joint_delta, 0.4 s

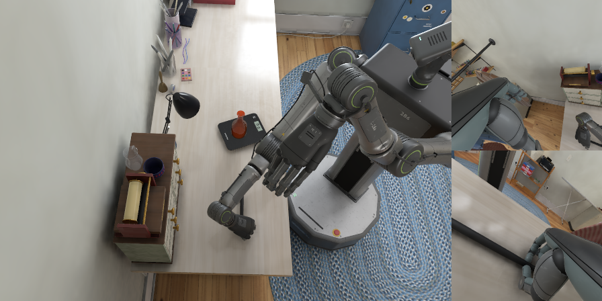R joints 54 7 31 39 -100 -121, 697 -155 -1, 5 -5 -100, -63 77 -7, 0, tips 21 43 127, 23 67 129, 8 53 76, -11 49 68, -25 48 61. L joints 118 4 41 12 -117 29, 708 -61 777, 0 0 -100, -100 0 0, 114, tips 18 13 147, 25 -124 148, 5 -124 149, -15 -125 145, -33 -123 122. Torso joints 738. Camera 1110 103 1549, -36 -33 -87, -72 69 3

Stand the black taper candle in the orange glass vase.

R396551755601501608500t501508496i500492496m500501499r499502499l500500500 L500500501500500500500
